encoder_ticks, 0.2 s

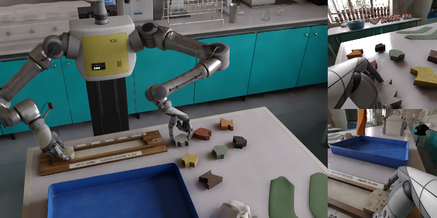R joints 14 54 -6 113 -113 67 -143, 540 -247 889, -5 50 -86, 100 2 -4, 33, tips 13 16 134, 17 82 135, 7 48 68, -11 46 60. L joints 74 57 -82 119 -132 104 -9, 564 253 877, 46 -8 -88, -10 -99 4, 34, tips 13 -14 134, 17 -80 135, 7 -48 68, -11 -46 60. Torso joints 679. Base. Camera 1639 -134 1799, -80 23 -56, 27 96 0
2204,2663,1980,3332,758,2806,421,33,13,16,134,17,82,135,7,48,68,-11,46,60,2894,2702,1112,3398,550,3232,1946,34,13,-14,134,17,-80,135,7,-48,68,-11,-46,60,679,0,0,2048

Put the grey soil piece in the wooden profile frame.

2204,2664,1979,3330,760,2809,421,18,11,34,131,18,64,132,7,48,68,-11,46,61,2896,2702,1113,3399,553,3234,1946,19,14,-36,131,18,-59,131,7,-48,68,-11,-46,60,679,0,0,2048
